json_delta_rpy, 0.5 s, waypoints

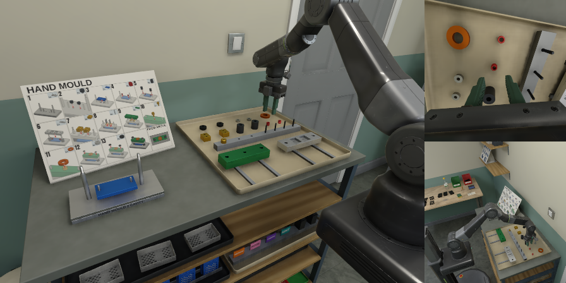R 711 -152 81, 0 0 -100, -97 -26 0, 36. Base. Camera -113 575 499, 77 -42 -48, -46 -89 3

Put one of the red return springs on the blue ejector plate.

{"arm": {"position": {"x": 3.7, "y": -6.2, "z": -57.5}, "rotation": {"roll": -0.1, "pitch": -0.1, "yaw": 0.0}}, "base": {"forward": -0.1, "left": 0.0, "turn_left": 0.0}}
